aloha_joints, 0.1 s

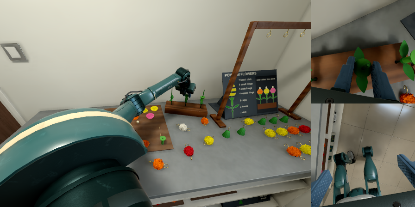R joints 144 35 -112 97 -47 97 -123, 388 -151 374, 0 0 -100, 0 -100 0, 110. L joints 59 50 -37 65 -133 72 22, 644 509 133, 55 19 -81, 35 -94 1, 28. Torso joints 348. Base. Head 55 32. Camera 81 73 498, 49 69 -54, 82 -58 0
[1.035, 0.869, -0.641, 1.127, -2.327, 1.262, 0.386, 0.26, 2.505, 0.608, -1.948, 1.699, -0.815, 1.693, -2.151, 1.00, 0.348, 0.000, 0.000, 0.000, 0.955, 0.565]

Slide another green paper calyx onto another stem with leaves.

[1.033, 0.870, -0.641, 1.129, -2.327, 1.260, 0.388, 0.39, 2.505, 0.608, -1.948, 1.699, -0.814, 1.693, -2.152, 1.00, 0.348, 0.000, 0.000, 0.000, 0.954, 0.565]
